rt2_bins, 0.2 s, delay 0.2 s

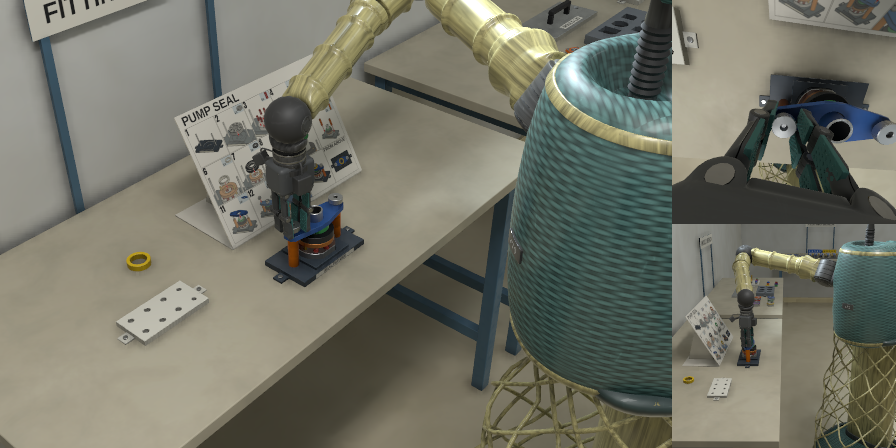R 523 -371 120, 0 -1 -100, -85 -53 1, 28. Base. Camera 590 1017 1112, -9 -81 -58, -99 11 0

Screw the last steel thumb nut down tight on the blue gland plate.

0 128 128 128 129 129 75 201 128 128 128
